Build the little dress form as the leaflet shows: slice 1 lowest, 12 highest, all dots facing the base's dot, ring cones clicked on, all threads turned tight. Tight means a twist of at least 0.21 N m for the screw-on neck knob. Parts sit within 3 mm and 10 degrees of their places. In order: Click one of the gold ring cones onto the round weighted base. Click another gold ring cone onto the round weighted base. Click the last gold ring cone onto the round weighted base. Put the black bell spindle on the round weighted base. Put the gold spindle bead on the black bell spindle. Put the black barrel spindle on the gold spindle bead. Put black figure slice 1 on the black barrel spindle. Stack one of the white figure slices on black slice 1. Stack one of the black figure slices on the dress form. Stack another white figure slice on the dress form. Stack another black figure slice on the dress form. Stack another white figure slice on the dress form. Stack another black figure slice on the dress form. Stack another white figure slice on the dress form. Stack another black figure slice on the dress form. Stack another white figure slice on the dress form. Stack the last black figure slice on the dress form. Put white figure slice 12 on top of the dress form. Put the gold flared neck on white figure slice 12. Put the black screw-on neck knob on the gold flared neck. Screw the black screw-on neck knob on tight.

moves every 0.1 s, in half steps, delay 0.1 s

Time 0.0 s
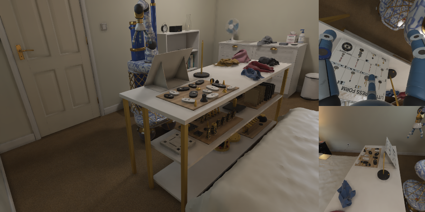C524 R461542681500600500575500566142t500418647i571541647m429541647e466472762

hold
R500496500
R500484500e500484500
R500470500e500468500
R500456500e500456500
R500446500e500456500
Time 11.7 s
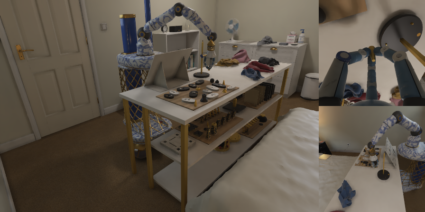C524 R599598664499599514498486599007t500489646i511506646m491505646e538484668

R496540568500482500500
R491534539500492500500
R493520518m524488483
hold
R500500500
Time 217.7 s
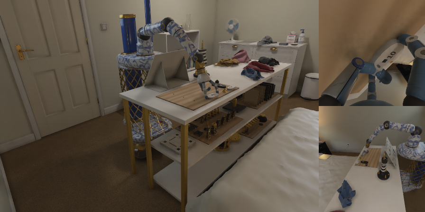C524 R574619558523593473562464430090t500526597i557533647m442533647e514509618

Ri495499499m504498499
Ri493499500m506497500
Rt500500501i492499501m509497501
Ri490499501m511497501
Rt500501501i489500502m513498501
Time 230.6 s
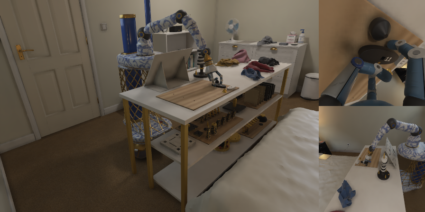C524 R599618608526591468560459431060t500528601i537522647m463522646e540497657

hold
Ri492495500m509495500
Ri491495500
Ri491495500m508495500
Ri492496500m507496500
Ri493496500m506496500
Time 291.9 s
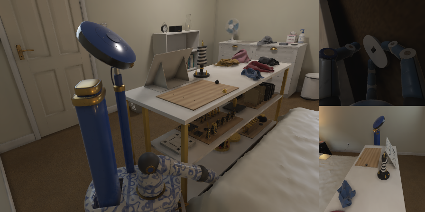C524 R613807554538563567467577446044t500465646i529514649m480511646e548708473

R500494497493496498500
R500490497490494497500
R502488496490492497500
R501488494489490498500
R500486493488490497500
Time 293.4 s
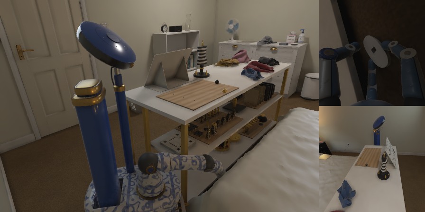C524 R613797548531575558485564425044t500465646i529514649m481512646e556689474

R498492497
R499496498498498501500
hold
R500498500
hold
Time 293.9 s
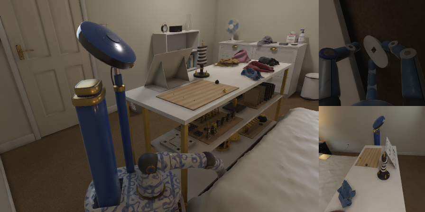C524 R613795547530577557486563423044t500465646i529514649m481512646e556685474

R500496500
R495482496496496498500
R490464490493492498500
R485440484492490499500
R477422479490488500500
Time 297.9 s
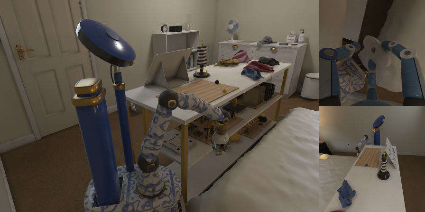C524 R577682490502599516551512415044t500465646i529514649m481512646e505585460

R500458500e500460500
R500450500e497456500
R500446500e497456500
R500450500e497456500
R500456500e500458500
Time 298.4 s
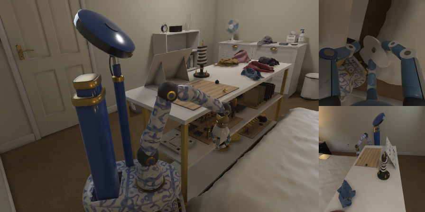C524 R577671490502599516551512415044t500465646i529514649m481512646e505574460

R500460500e501458502
R500456500e500458500
R500458500e500458500
R500458500e500458500
R500458500e500458500
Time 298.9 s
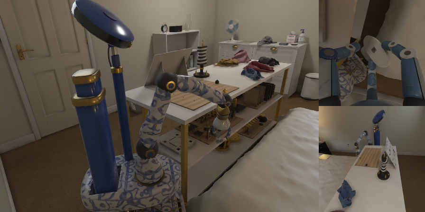C524 R577659490502599516551512415044t500465646i529514649m481512646e504563460

R500456500e500458500
R500458500e500458500
R500460500e500458500
R500458500e500458500
R500456500e500456500
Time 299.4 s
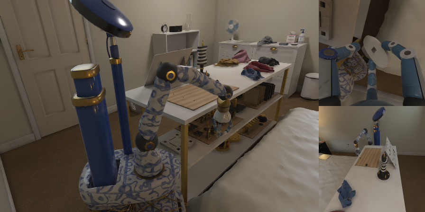C524 R577649490502599516551512415044t500465646i529514649m481512646e504553460

R500458500e500456500
R500454500e499456498
R500454500e499456498
R500456500e500456500
R500460500e501456502
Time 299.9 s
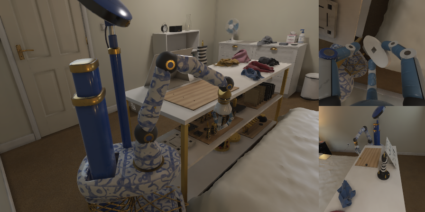C524 R577637490502599516551512415044t500465646i529514649m481512646e504541460

R500456500e500456500
R499456498e500456500
R499456498e500456500
R500456500e500456500
R500456500e500456500
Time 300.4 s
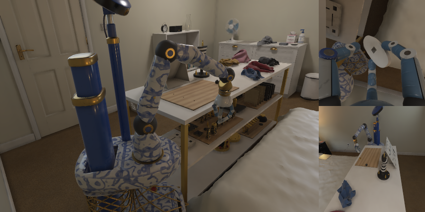C524 R577626490502599516551512415044t500465646i529514649m481512646e504530460

R500454500e500456500
R500454500e500456500
R500454500e500456500
R500456500e500456500
R500456500e500456500
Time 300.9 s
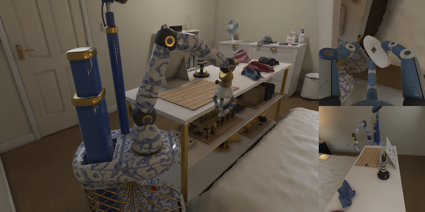C524 R577614490502599516551512415044t500465646i529514649m481512646e504518460

R500458500e500456500
R500456500e500456500
R500454500e500456500
R500456500e500456500
R500456500e500456500
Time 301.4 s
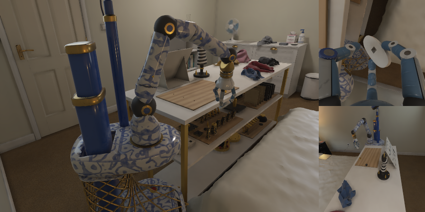C524 R577603490502599516551512415044t500465646i529514649m481512646e504507460

R500458500e500456500
R500456500e500456500
R500456500e500456500
R500460500e500456500
R500468500e504458502
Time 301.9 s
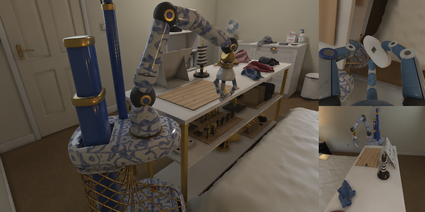C524 R577592490502599516551512415044t500465646i529514649m481512646e505495460

R500476500e503468500
R500482500e500480500
R500488500e499490498
R500492500e497494500
hold
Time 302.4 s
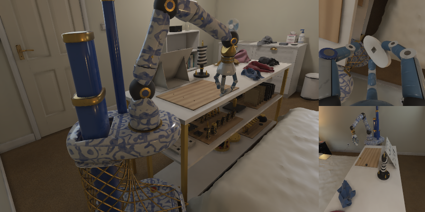C524 R577586490502599516551512415044t500465646i529514649m481512646e505488460

hold
R494490509
R487484522500498500500
R483486545496486498500
R485492566491474494500
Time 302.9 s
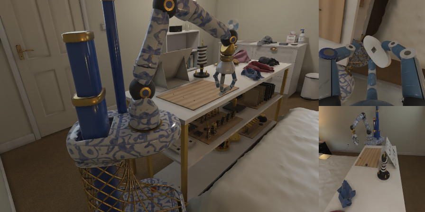C524 R576584492502599516552512415044t500465646i529514649m481512646e504488461

R485500584487458490500
R484506589484444485500
R486508588484436482500
R486510582484434479500
R488510574488434477500
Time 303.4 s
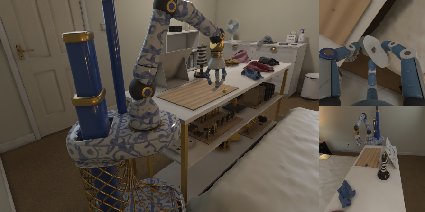C524 R572585512508599506581497442044t500465646i529514649m481512646e505489468

R487510570491434474500
R489510566495432474500
R489510563497432472500
R489512558500434473500
R489512558504434472500
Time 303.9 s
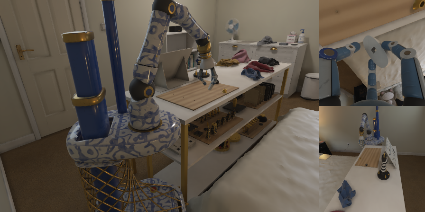C524 R570588530527596509596473499044t500465646i529514649m481512646e503490473

R489510556508434474500
R489510556509432476500
R492512556512434476500
R490514557516432478500
R491516559520434480500
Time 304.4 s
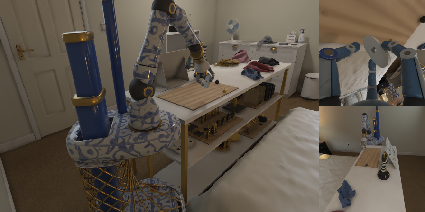C524 R567591547535587534572452550044t500465646i529514649m481512646e504490472

R491514562522434483500
R490516567524432485500
R492516573526432488500
R493518578527436493500
R492522576526442495500
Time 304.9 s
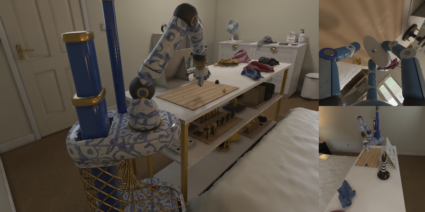C524 R563595565517574565526433570044t500465646i529514649m481512646e528501462

R492528563523452498500
R493534548519466498500
R496536525510480500500
R498532507
R499518498
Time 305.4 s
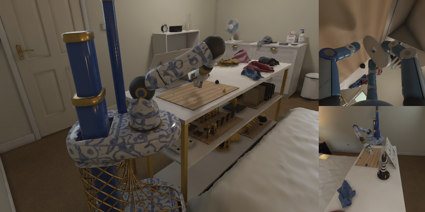C524 R559603580491563577498422563044t500465646i529514649m481512646e552530457

hold
R499502498
R499500498
hold
R500504497
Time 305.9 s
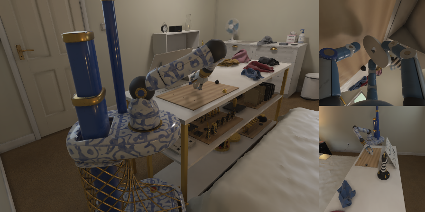C524 R559605580491562578498422563044t500465646i529514649m481512646e553532457

R499508496
R499510496503502500500
R501510494
R501508492
R500506490
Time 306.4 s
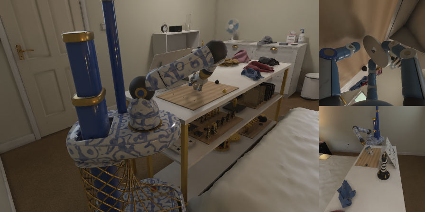C524 R559607579491562578499421562044t500465646i529514649m481512646e554533457

R499506488
R499504488
R499502488
R499502488
R500502487497498500500
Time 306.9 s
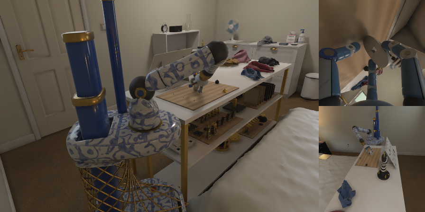C524 R559609576491561578499421562044t500465646i529514649m481512646e554533454

R499502488496498501500
R500502490493500500500
R500502490493500500500
R500504490490500500500
R502504489486500501500
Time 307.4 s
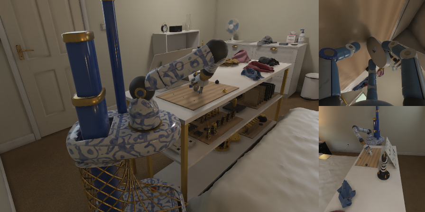C524 R558609573491565576499424565044t500465646i529514650m481512646e553531453

R500502490483500500500
R498500491481500502500e486476521
R498500491478500501500e485476524
R498502491478500501500
R498502491477500499500
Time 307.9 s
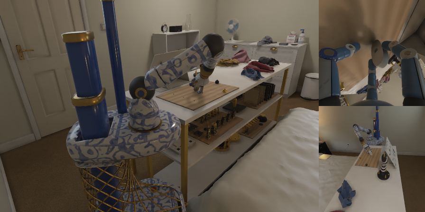C524 R559610570490575565499434575044t500465646i529514650m481512646e550526458

R500504490473500500500
R501504492471500501500
R500504493471500501500
R498504494471500501500
R498506494468500501500
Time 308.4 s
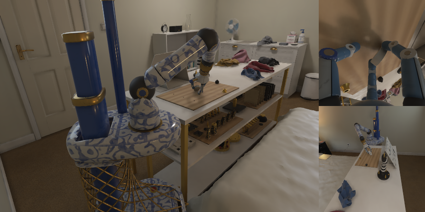C524 R559612567489588547499453588044t500465646i529514650m481512646e546521467

R499508496466500501500
R499508496464500499500
R500506497466500501500
R499504498477500499500
hold
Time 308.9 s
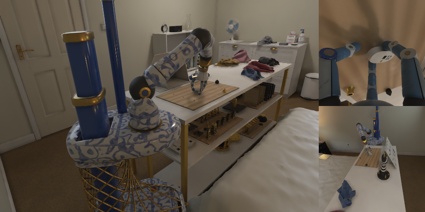C524 R559614565489597519499481598044t500465646i529514650m481512646e542522481

hold
hold
R502500499497500500500
R502504499488500501500
R500508500478500501500
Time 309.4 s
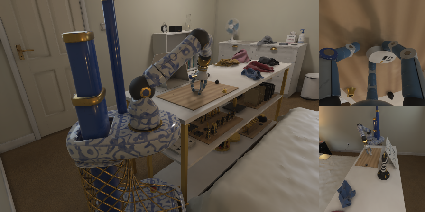C524 R559614565489598515499485599044t500465646i529514650m481512646e541523483

R497508500478500501500
R499506498483500500500
R500506497487500500500
R500508500487500500500
R498506501490500500500
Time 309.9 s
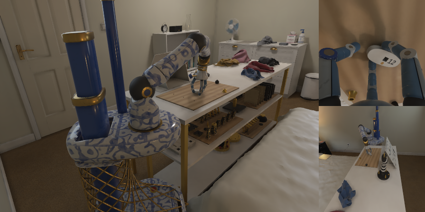C524 R559616564489599499499501600044t500465646i529514650m482512646e540527491

R500506500492500499500
R500504500494500499500
hold
R500500500
hold
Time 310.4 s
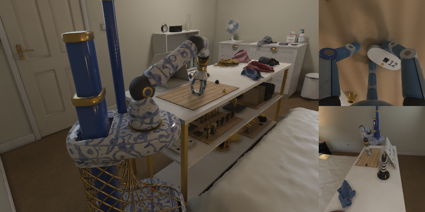C524 R559617564489599493499507600044t500465646i529514649m482512645e539530495

Ri507504500m493504500
Ri509505500m494503499
Ri509505500
Rm494503498
Ri499500500m492505500
Rm490506501
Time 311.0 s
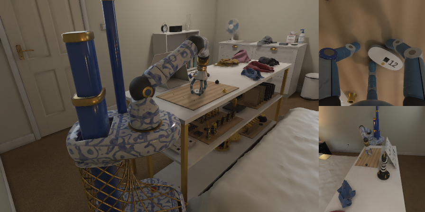C524 R559617564489599493499507600054t500465646i538519650m476515644e539530495

Ri497500498m492504502
Ri498500498m491504502
Rm491504502
Rm490504502
Rm490503502
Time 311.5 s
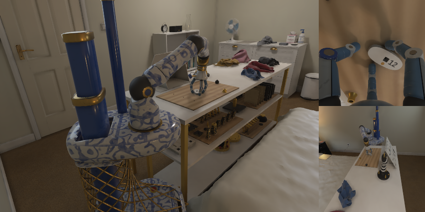C524 R559616564489599493499507600058t500465646i534518648m468519644e539530495

hold
Rm493503502
Rm495503502
R502498499m497503502e504500499
R502486499m498503502e504490499
R500472500m499502502e503474500
R500458500m502500501e500460500
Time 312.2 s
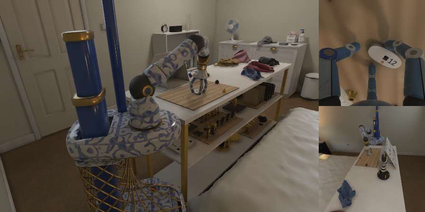C524 R559614564489599493499507600062t500465646i535519648m463522647e539529495

R500448500i500501499m502498499e500454500
R502446499m502498499e499452498
R500450500m501498499e500454500
R500452500e500454500
R500454500e500454500
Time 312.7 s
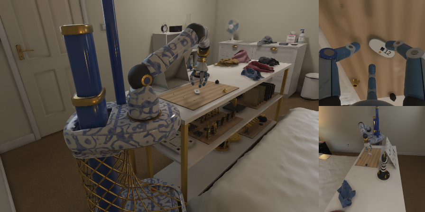C524 R559601564489599493499507600061t500465646i534519647m465520647e539517495

R499456498e500454500
R500456500e500456500
R500456500e500458500
R500458500e500458500
R500458500e500456500
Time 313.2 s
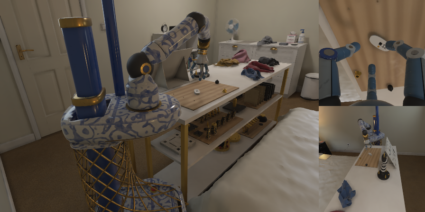C524 R559590564489599493499507600061t500465646i534519647m465520647e539505495

R500454500e500454500
R500454500e500454500
R499456498e500456500
R500462500e500460500
R500472500e501466502
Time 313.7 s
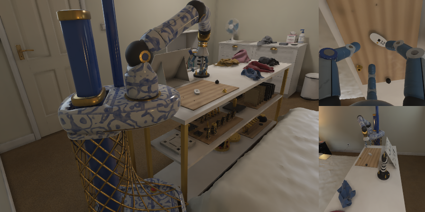C524 R559578564489599493499507600061t500465646i534519647m465520647e539494495

R500484500e501478502
hold
hold
hold
hold
R502498499
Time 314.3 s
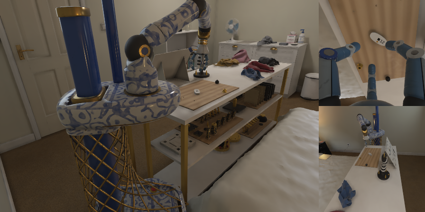C524 R559576564489599493499507600061t500465646i534519647m465520647e539489495

R507494490500502500500
R519486471499506498500e496478485
R538472444496510495500e491456472
R556458414495516494500e485438459
R570446383494526492500e475424443
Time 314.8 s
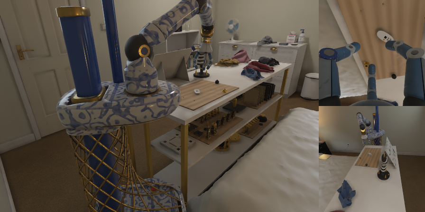C524 R564572556491599492504508600061t500465646i534519647m465520647e539484492

R577432353494534489500e462414431
R577420328497542490500e448408424
R568410307502552489500e433406420
R554406298506558488500e420412420
R535406299510560487500e411424427
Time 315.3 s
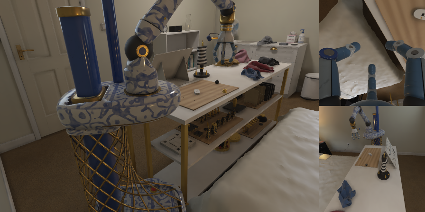C524 R584553514498600494541506591061t500465646i534519647m465520647e527462473

R518410310515558486500e407436435
R503420333516554485500e409450445
R493434363516548485500e421464457
R488452397513536488500e437476469
R491468434510524493500
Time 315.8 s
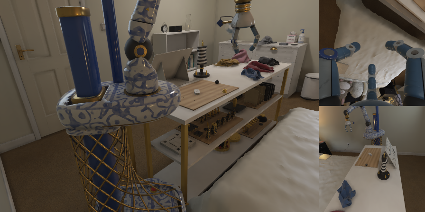C524 R587532472512599508578486561061t500465646i534519647m465520647e505446457

R495484469503512498500
hold
hold
hold
hold
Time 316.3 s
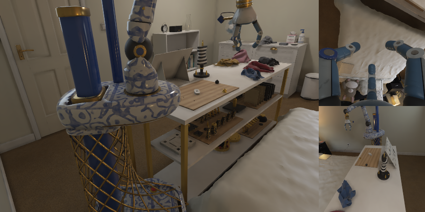C524 R586530466514598509582483554061t500465646i534519647m465520647e499444455

B497498501
B490493502
B480486505
B471480507
B464476508
B461473509
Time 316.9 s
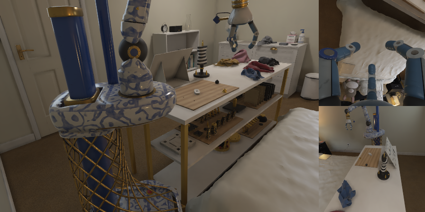C524 R579530462514599509581483555061t500465646i534519647m465520647e492444449

B460472510
B463474509
B468479507
B476484505
B486491503
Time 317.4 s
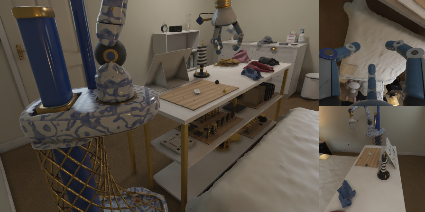C524 R560529451514599510580483558061t500465646i534519647m465520647e474444436

B494497499
B495503489
B490508477
B484513464
R497498500 B479517453
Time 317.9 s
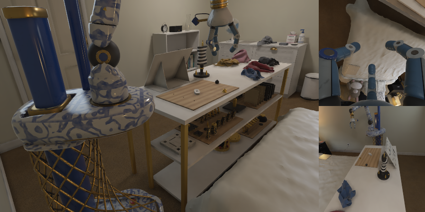C524 R556530447514599510581483556061t500465646i534519647m465520647e469444434

B475521443
B471524434
B468527427
B466529422
B466530419
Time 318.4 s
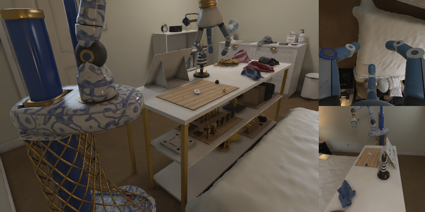C524 R542530431516599506591483537061t500465646i534519647m465520647e455444436

B465530419
B466529420
B467528424
B469526430
B473522439
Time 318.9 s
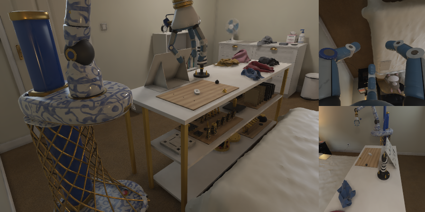C524 R520529414517599502598483510061t500465646i534519647m465520647e438444444

B477518448
B481515458
B486511470
B492506483
B496502494
